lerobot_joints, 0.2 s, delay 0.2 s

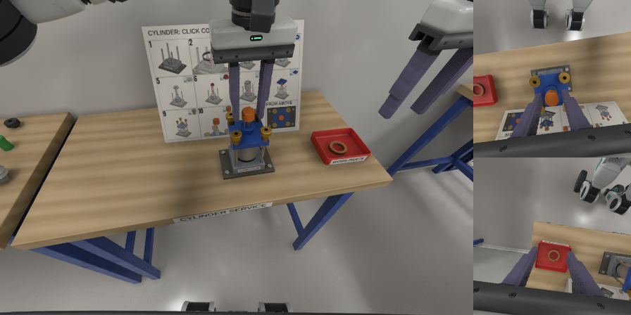R joints 123 54 -105 92 -71 102 -154, 463 -322 198, 0 0 -100, -19 98 0, 62. L joints 109 4 -92 68 -72 97 -104, 486 -21 169, 0 0 -100, -19 98 0, 42. Torso joints 281. Base. Head 0 50. Camera 147 1 426, 64 1 -77, 1 -100 0
{"right_j1.pos": 123.4, "right_j2.pos": 54.3, "right_j3.pos": -105.2, "right_j4.pos": 91.6, "right_j5.pos": -70.6, "right_j6.pos": 101.7, "right_j7.pos": -154.4, "right_grip.pos": 49, "left_j1.pos": 109.1, "left_j2.pos": 3.7, "left_j3.pos": -91.9, "left_j4.pos": 68.0, "left_j5.pos": -71.9, "left_j6.pos": 96.5, "left_j7.pos": -103.7, "left_grip.pos": 33, "t1.pos": 281.5, "forward.pos": 0.0, "left.pos": 0.0, "turn_left.pos": 0.0, "pan.pos": 0.5, "tilt.pos": 50.3}

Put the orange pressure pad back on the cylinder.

{"right_j1.pos": 123.4, "right_j2.pos": 54.3, "right_j3.pos": -105.2, "right_j4.pos": 91.6, "right_j5.pos": -70.6, "right_j6.pos": 101.7, "right_j7.pos": -154.4, "right_grip.pos": 49, "left_j1.pos": 111.1, "left_j2.pos": 2.9, "left_j3.pos": -90.6, "left_j4.pos": 65.9, "left_j5.pos": -70.6, "left_j6.pos": 99.0, "left_j7.pos": -104.4, "left_grip.pos": 33, "t1.pos": 281.4, "forward.pos": -0.1, "left.pos": 0.0, "turn_left.pos": 0.0, "pan.pos": 0.5, "tilt.pos": 50.3}
